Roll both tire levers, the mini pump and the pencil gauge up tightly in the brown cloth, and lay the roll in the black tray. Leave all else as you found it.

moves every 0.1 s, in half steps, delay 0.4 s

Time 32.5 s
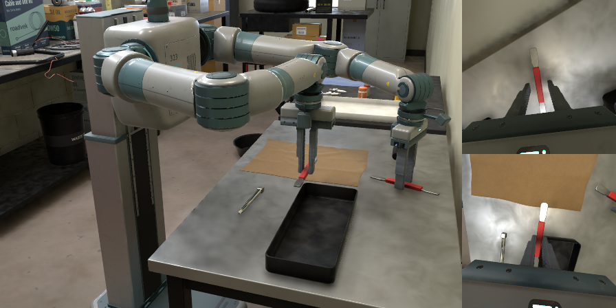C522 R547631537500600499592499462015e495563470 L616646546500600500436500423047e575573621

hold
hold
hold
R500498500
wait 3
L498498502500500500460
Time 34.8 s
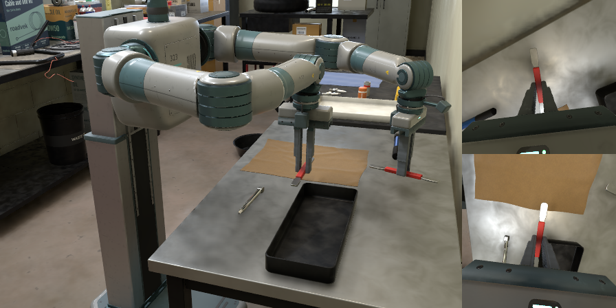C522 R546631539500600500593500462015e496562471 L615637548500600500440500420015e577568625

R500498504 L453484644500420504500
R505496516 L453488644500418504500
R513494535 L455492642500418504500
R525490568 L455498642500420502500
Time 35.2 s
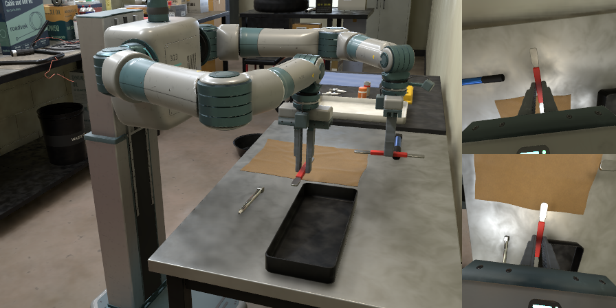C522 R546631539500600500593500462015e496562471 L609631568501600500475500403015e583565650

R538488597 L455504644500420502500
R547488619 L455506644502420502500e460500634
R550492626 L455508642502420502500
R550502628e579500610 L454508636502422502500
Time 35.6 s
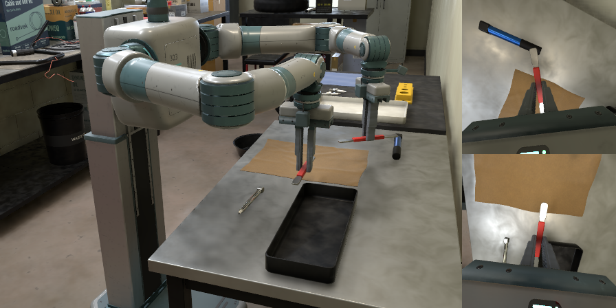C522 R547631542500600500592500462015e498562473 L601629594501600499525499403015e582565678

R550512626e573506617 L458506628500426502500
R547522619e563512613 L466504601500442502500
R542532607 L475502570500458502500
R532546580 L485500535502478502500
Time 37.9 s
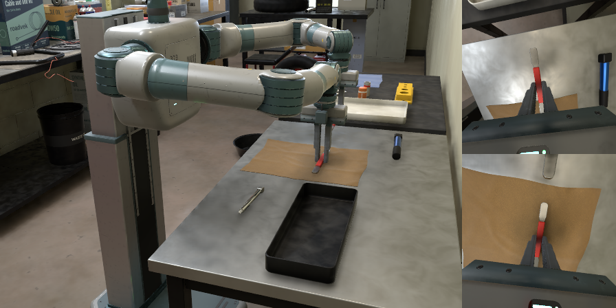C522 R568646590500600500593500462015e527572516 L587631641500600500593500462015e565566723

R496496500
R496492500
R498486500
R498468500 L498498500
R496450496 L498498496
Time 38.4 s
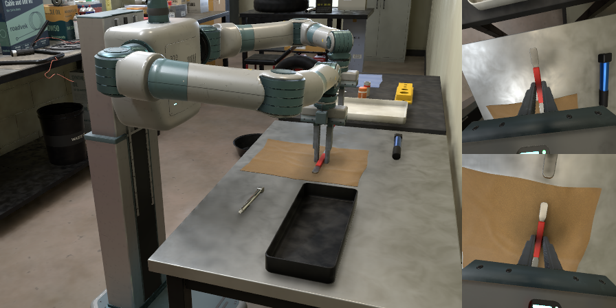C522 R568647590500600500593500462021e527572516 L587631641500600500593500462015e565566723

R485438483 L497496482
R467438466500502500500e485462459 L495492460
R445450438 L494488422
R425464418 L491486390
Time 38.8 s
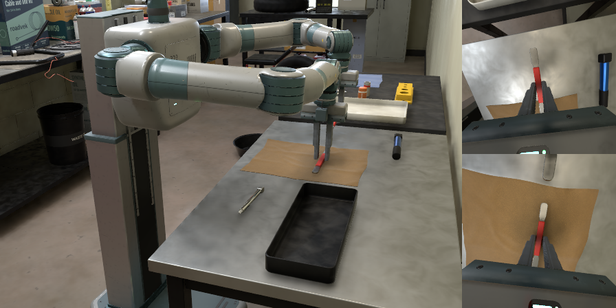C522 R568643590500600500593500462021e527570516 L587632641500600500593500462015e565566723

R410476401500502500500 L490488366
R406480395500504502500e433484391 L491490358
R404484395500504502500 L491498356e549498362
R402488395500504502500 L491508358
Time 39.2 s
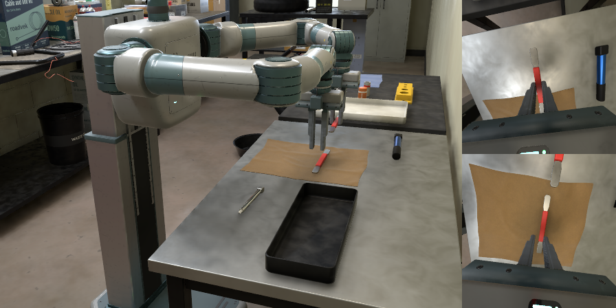C522 R561633583500600500592499461021e524564509 L587630632499600500593500462015e568566717

R402494395 L491518362
R402502395500504502500 L490528372
R404510395 L492542402
R404512395498504502500 L493556436498500498500
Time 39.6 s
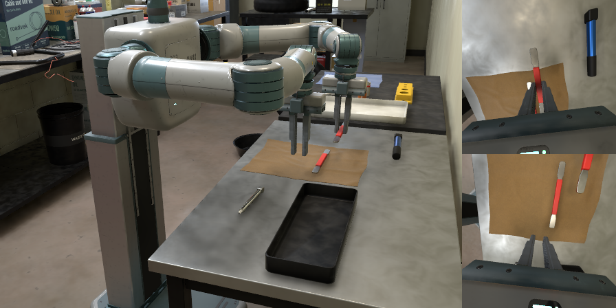C522 R545630564501600500591499460021e512561489 L586630606499600501593501462015e579566694

R406514399 L496560470
R412514407498504502500 L497552490
R430510427 L500536500
R450506450 L500520502
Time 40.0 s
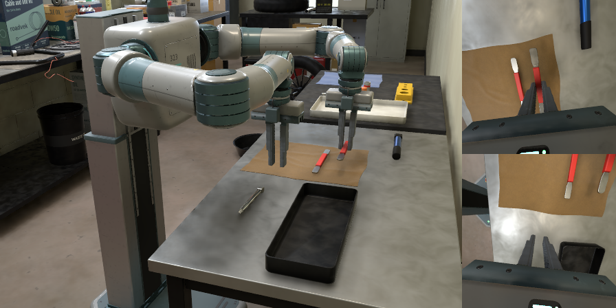C522 R527631545501600500591499458021e495561470 L584636585499600501593501462015e583568671

R474502474
hold
R496500498
L498498502
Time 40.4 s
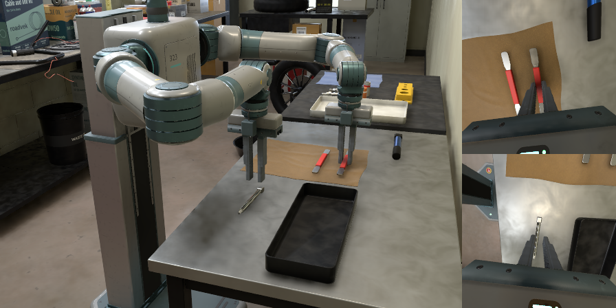C522 R513633529501600500590499456021e473564456 L584645582500600500593500462015e583574668

hold
hold
hold
L498498502
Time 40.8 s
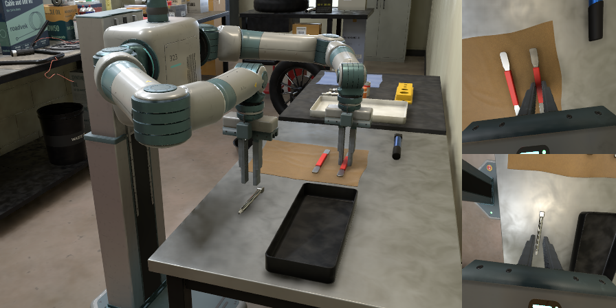C522 R511633527500600500590500456021e468564454 L584646583500600500593500462015e583575668

L498498504
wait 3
R500506504500500500521 L498498502500500500510
R500518506 L498498502500500500506
R503536508 L500494502
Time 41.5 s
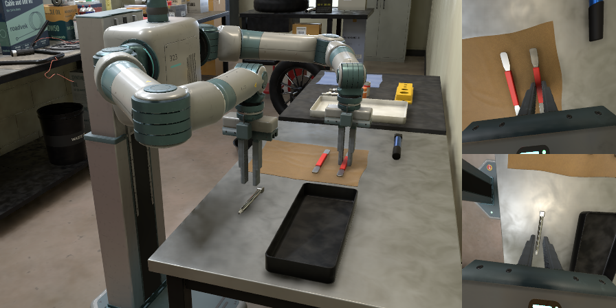C522 R511633527500600500590500456021e468564454 L584646583500600500593500462015e583575668

R501550508 L500488500
R500554506e506530504 L500470500
R498548504 L500452502
R498532502 L513438511
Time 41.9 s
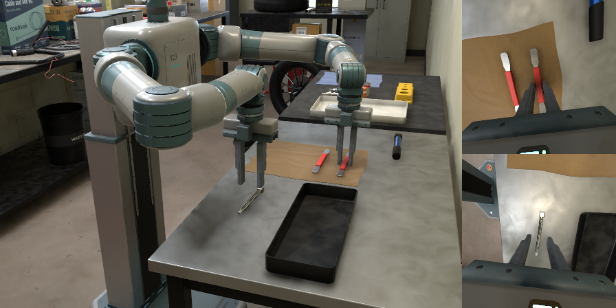C522 R511636527500600500590500456042e469565454 L584646583500600500593500462021e583575668

R498518502 L530436524500498500500
L559446541
L587460555500498500500
L606472568500498500500
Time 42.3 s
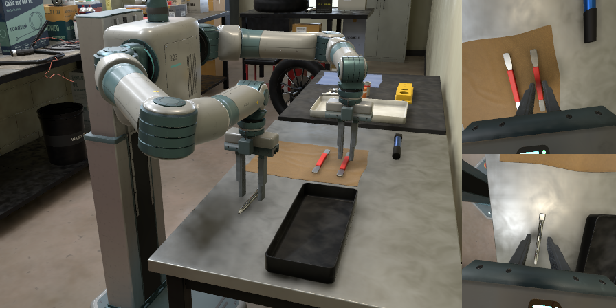C522 R511645528500600500590500456042e470570455 L585640583500600500593500462021e583572668

L612480573
L612494575500498500500
L612504575500496498500
L610514572
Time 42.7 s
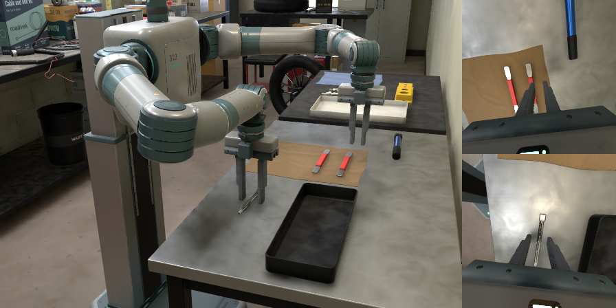C522 R511647528500600500590500456042e470572455 L596631590500600500593500463021e583567674

L604516568e500504504
L580514554502498498500e500502498
L555510538e503500490
L527506518
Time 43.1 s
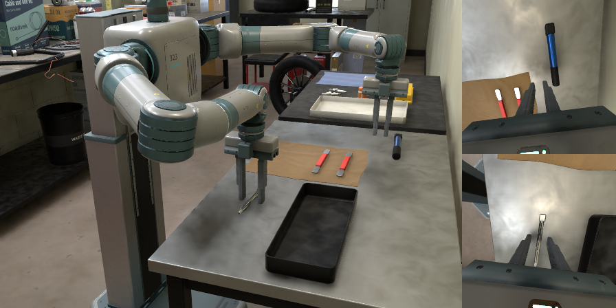C522 R511647528500600500590500456042e470572455 L617630604499600499594501465021e582566681

L511500507
R498498500
hold
hold
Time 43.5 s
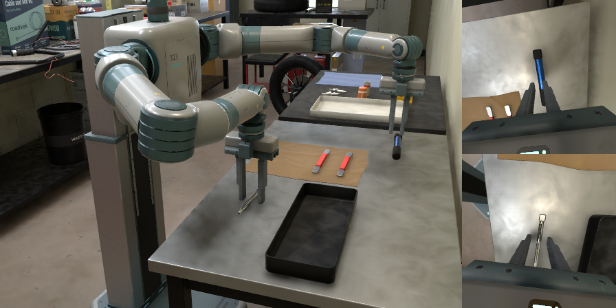C522 R511647528500600500590500456042e470572455 L631633613499600500594501466021e582567682

hold
hold
L498498498
R498500500
L498498498
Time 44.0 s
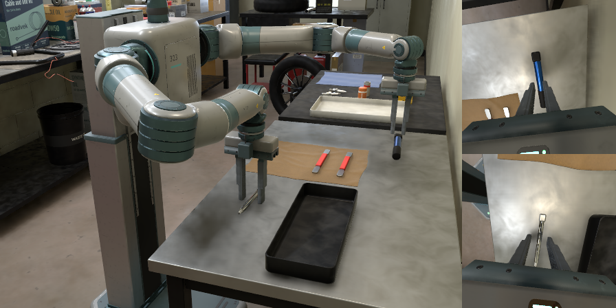C522 R511647528500600500590500456042e470572455 L632633613500600500594500466021e582567682

hold
R498498500
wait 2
R498498500500500500460 L498506500500500500535
R498498500500500500460 L498518502
R498496500500500500473 L500536502
R498492500 L500548502
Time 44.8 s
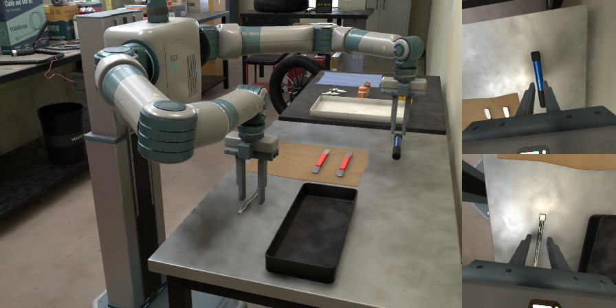C522 R511647528500600500590500456042e470572455 L632633613500600500594500466021e582567682

R498476500 L498550502500498500500
R500458502 L498544500
R509440513 L498530500
R520432527 L498516500
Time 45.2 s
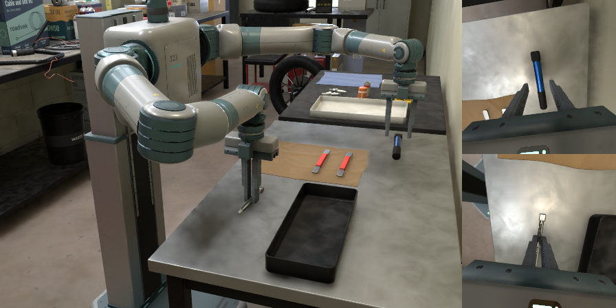C522 R511647528500600500590500456011e470572455 L632636613500600500594500466056e582568682

R544442551
R566458575500498500500
R584472596500496500500e623478579
R591478605
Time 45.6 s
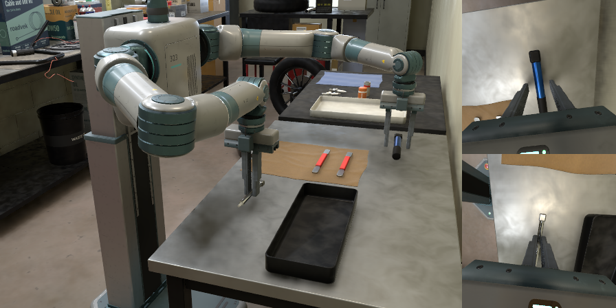C522 R512640529500600500590500456011e470568455 L633645613500600500594501467056e582572681

R595482609500496498500 L498498502
R595486609
R595492609502496498500
R595498607502496498500
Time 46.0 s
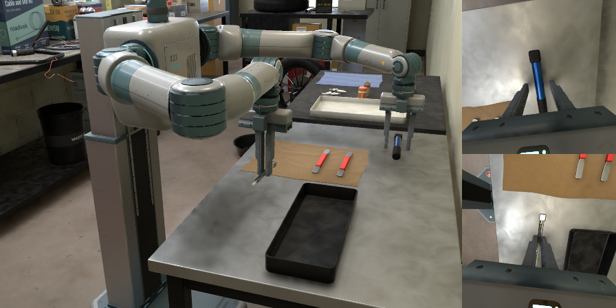C522 R523632540499600500590500457011e487563464 L633646613500600500594500467056e581573681

R595504607502496498500
R595508607e573502615
R590512603502496498500e565506615
R584518594
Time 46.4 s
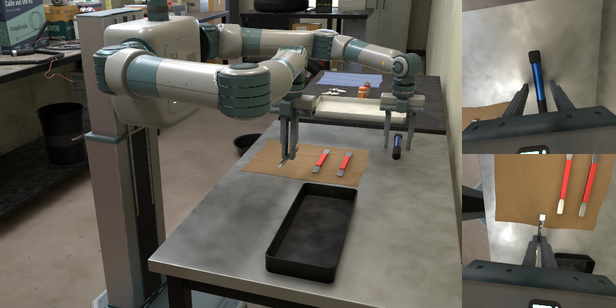C522 R540629560499600499591501459011e507561483 L633646613500600500594500467056e581572681

R564532569
R542550545500498496500
R520556521
R506552506
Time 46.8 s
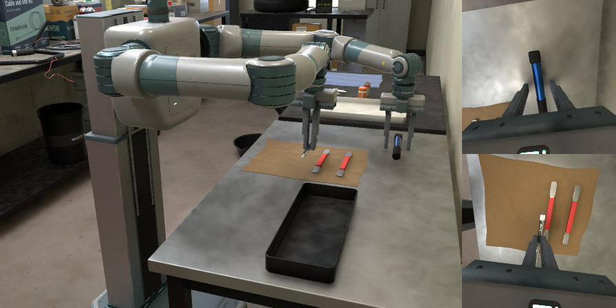C522 R558631580498600499592501461011e522561504 L633646613500600500594500467056e581573681

R500538500
R498522498
hold
hold
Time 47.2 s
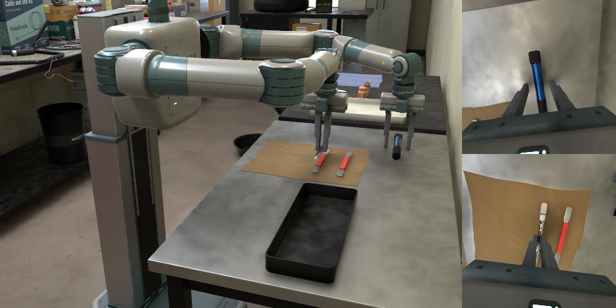C522 R567638590499600499592501462011e527566516 L633646613500600500594500467056e581573681

hold
hold
hold
hold
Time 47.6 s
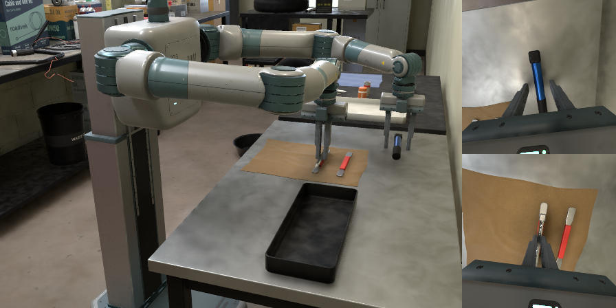C522 R568644590500600499593500462011e527570516 L633646613500600500594500467056e581573681

R498498496
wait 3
R496498500500500500510 L498498498500500500460
R496498500500500500507 L498496498500500500460
L498496500500500500460
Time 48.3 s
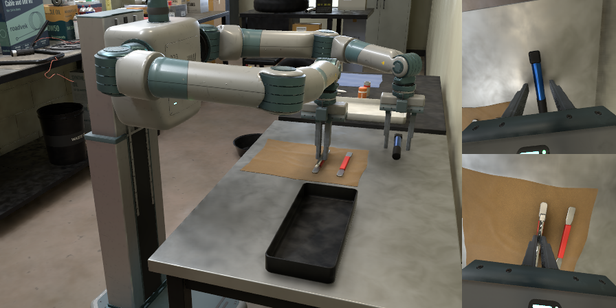C522 R568644590500600499593500462011e527570516 L633646613500600500594500467056e581573681

L496496500500500498490
R498496498 L496496500500500498490
R498492498 L496496498500500500490
R498486498
R500472498 L498496498
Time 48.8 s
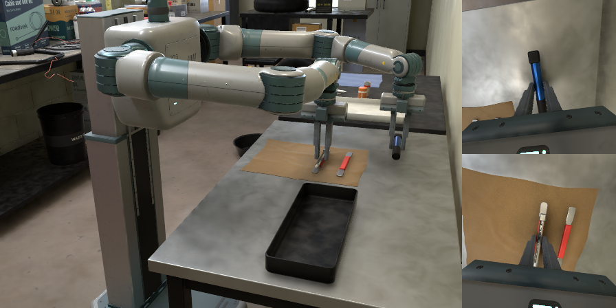C522 R567644590500600499593500462018e527570516 L633646613499600500594501467025e581573681

R503456492 L498492500
R516444473 L498478500
R532444449500502500500 L496460498
R554454422e485472467 L488442495
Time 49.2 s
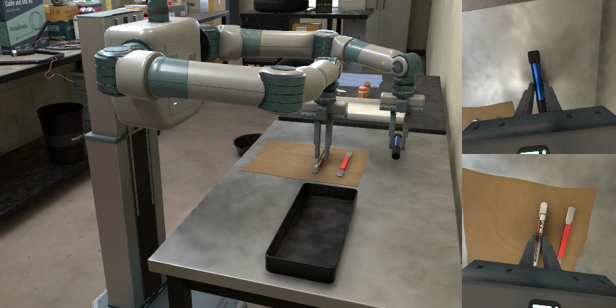C522 R567643590500600499593500462018e527569515 L633646613500600500594500467025e581573681

R567468402502504500500e485482465 L473432488
R576476392e488488471 L446438474500502500500
R577482388e490498477 L417452460
R579490387498502498500e493502487 L394466450500502500500
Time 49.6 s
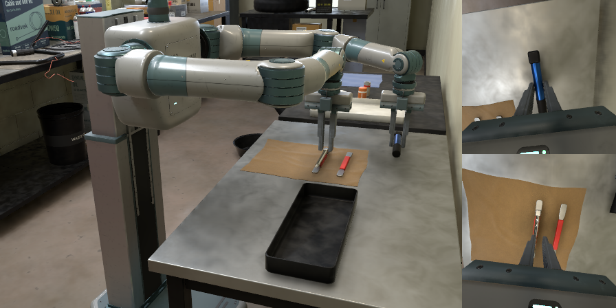C522 R571634585500600499592500462018e526564513 L633643613500600500594500467025e582571681

R579498387498504498500e496504494 L381472445500502500500
R578506392e503508508 L373482444500504502500
R572506396e507510515 L371492442
R556506417e510506521 L371502440
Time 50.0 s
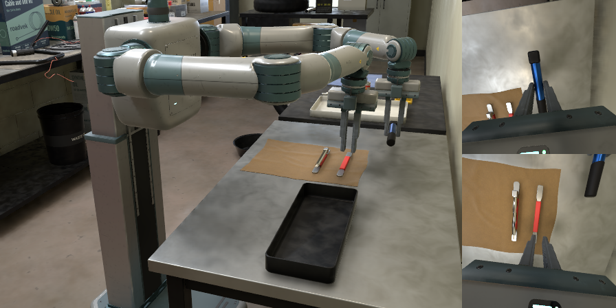C522 R584630567499600500592501460018e523562507 L625633609500600500594500466025e581567683

R540502443 L373510440500502502500
R520502470498502496500 L381520445
L394526450500504502500
R500498498 L421542464
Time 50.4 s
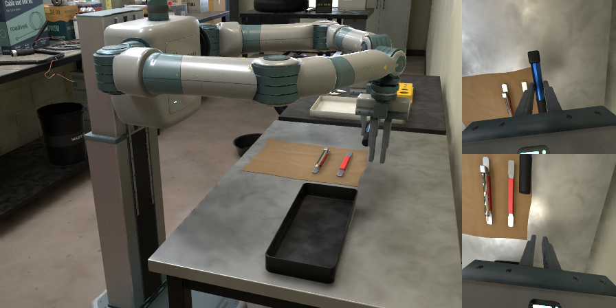C522 R598630547499600500591501459018e523562507 L603629599501600500593499464025e582565682

L448554476
R498498500500500500500 L473556488
L488550495498500500500
R496498500 L496532498
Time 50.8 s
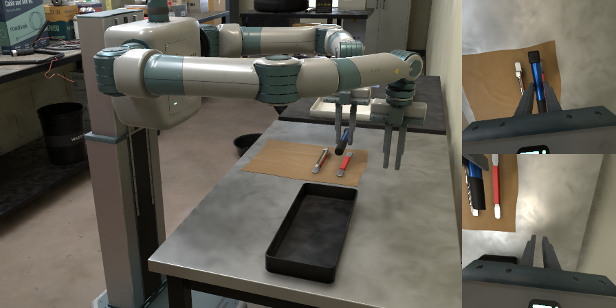C522 R604631540500600500591500458018e524562509 L582633590501600500593500463025e583567674

L498518500
hold
hold
hold
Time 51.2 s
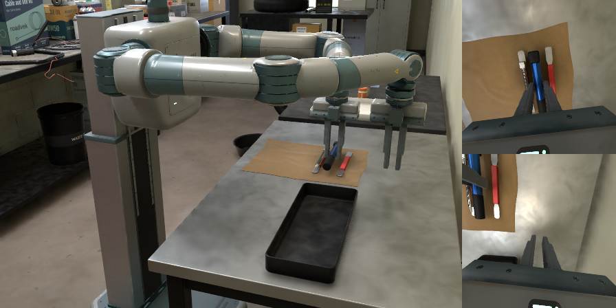C522 R604631539500600500591500458018e524562509 L575643586500600500593500463025e583573671

L498498500500500500510
L498498500500500500507
L498496500
L498492500
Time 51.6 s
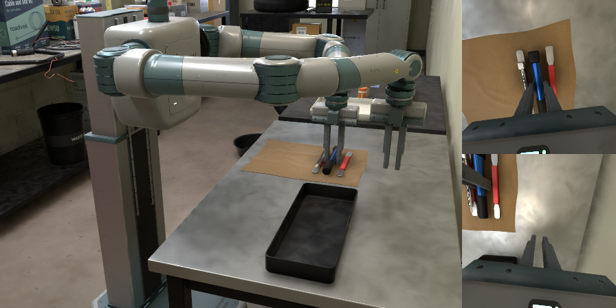C522 R604631540500600500591500458018e524562509 L575645586500600500593500463025e583575671

L498482500
L500464500
L506444502e502466498
L530436504e502458502
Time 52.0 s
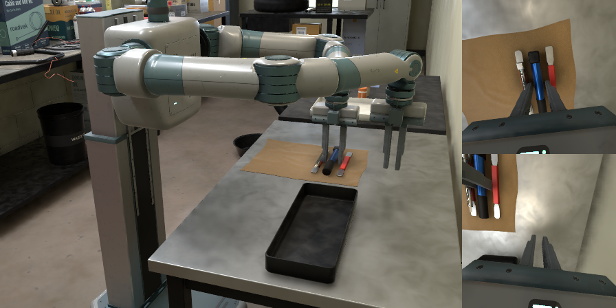C522 R604631540500600500591500458018e524562509 L575645586500600500593500462035e583575671

L561438509
L597450514500502500500
L624462518500504500500
L640478521
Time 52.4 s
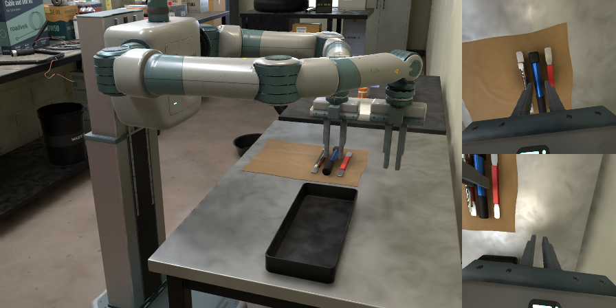C522 R604631540500600500591500458018e524562509 L576640587500600499593500462032e583572671

L644488521502504498500
L642496521
L632502520500504498500
L606504516
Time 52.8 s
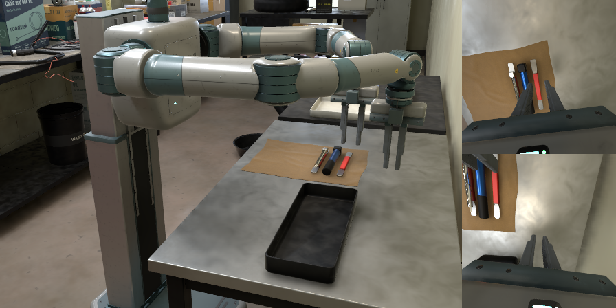C522 R604631540500600500591500458018e524562509 L592631589499600499592500461032e583566674

L573504510
L539502505
hold
hold
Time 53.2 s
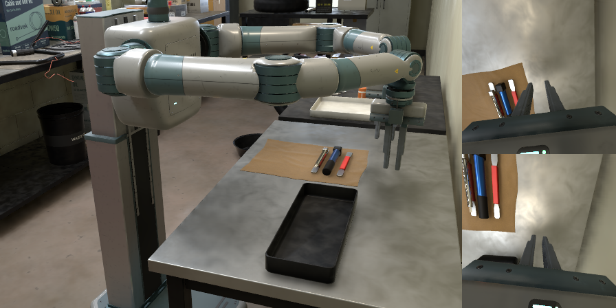C522 R604631540500600500591500458018e524562509 L618630593498600500591501460032e583565670

hold
B499500500
B490498502
B476494507
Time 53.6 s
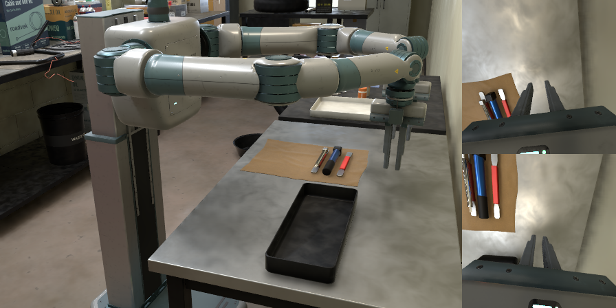C522 R604631540500600500591500458018e524562509 L628630594499600500591501459032e583565667

B463490511
B457489512
L492492499 B460490511
B471493508
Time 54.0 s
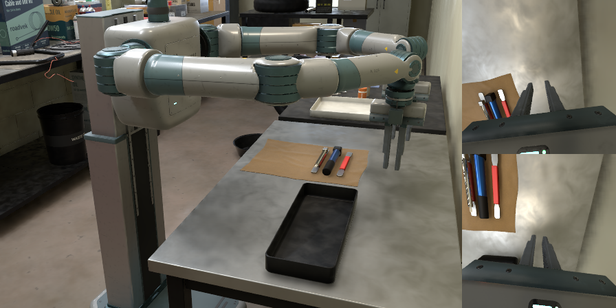C522 R603631540499600500591500458018e523562509 L627631595499600500591501459032e582565668

B487497503
hold
hold
hold
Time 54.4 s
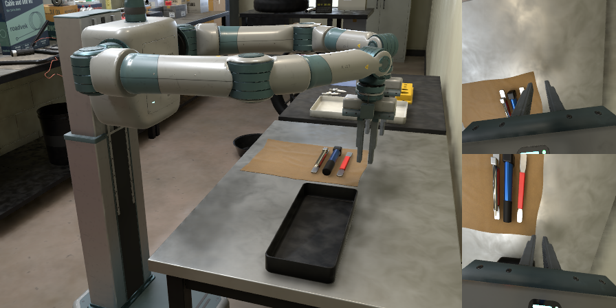C522 R586629549500600499592499461018e509562515 L608629605500600499593500462032e563565676

hold
hold
hold
hold
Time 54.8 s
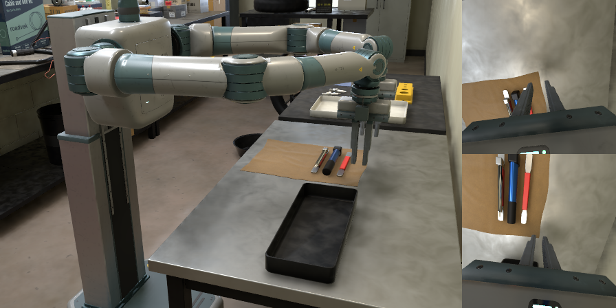C522 R586632550499600500592501462018e507563517 L607632605499600500593501463032e559566676

hold
hold
hold
hold
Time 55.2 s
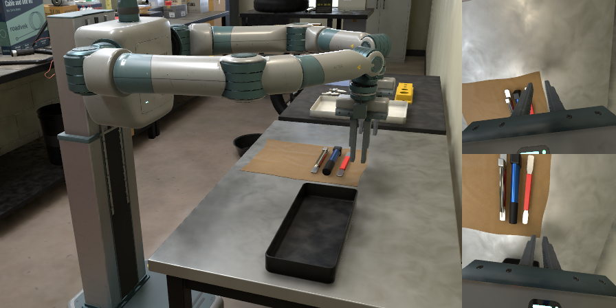C522 R585630551500600499592500462018e506562516 L606630606500600500593500463032e559565677

R496506500500500500513 L496506498
R496518500502500500500 L496518498
R494536500 L496536498502500500500
R494548498 L496548498
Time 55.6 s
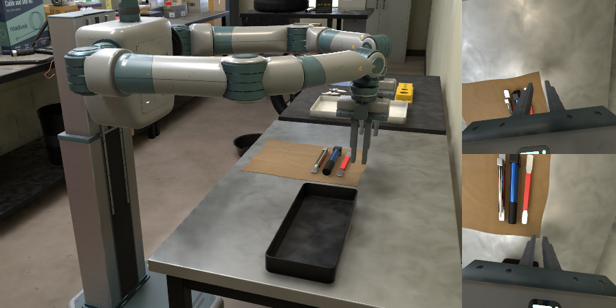C522 R585631550500600500592500462018e506562516 L606631606499600500593500463032e559565677

R492556501 L494556498
R494556500500500502500 L494556500500502502500
R494546500 L494548500
R494536500 L496536500
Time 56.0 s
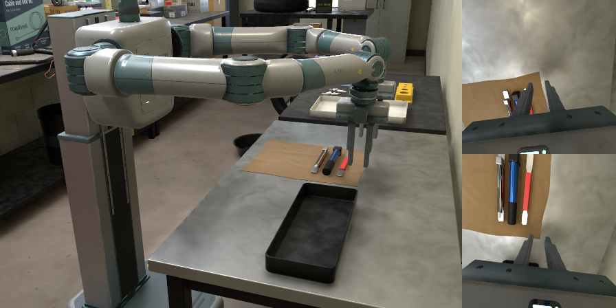C522 R585634551500600500592500462031e506564516 L606634606500600500593500463032e559567677

R496522498 L498522498
R496514498 L496512498
hold
hold
